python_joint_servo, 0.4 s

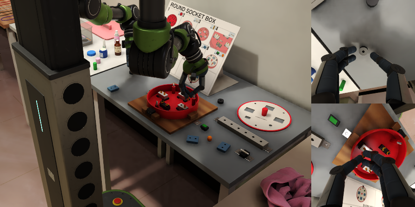R joints -33 -10 94 -32 -78 -97, 368 -77 98, -10 10 -99, -71 69 14, 0, tips 0 -8 145, 12 8 147, -12 3 145. L joints 24 3 70 21 -102 36, 393 324 39, 3 6 -100, -49 -87 -7, 33, tips 0 26 146, 12 -24 147, -12 -24 147. Torso joints 816. Base. Camera -493 -922 836, 53 65 -55, 77 -63 1
right.servo_j([-0.581, -0.172, 1.638, -0.553, -1.366, -1.697])
right.gripper.move(0.000)
right.move_thumb(0.000, -0.008, 0.145)
right.move_index(0.012, 0.008, 0.147)
right.move_middle(-0.012, 0.003, 0.145)
left.servo_j([0.419, 0.051, 1.216, 0.368, -1.782, 0.624])
left.gripper.move(0.033)
left.move_thumb(0.000, 0.026, 0.146)
left.move_index(0.012, -0.024, 0.147)
left.move_middle(-0.012, -0.024, 0.147)
torso.move(0.816)
base.move(0.000, 0.000, 0.000)

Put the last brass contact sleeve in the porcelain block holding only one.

right.servo_j([-0.658, -0.125, 1.518, -0.555, -1.344, -1.591])
right.move_thumb(0.000, -0.003, 0.143)
right.move_index(0.012, 0.001, 0.145)
right.move_middle(-0.012, 0.002, 0.145)
left.servo_j([0.419, 0.050, 1.217, 0.368, -1.783, 0.624])
left.move_thumb(0.000, 0.026, 0.145)
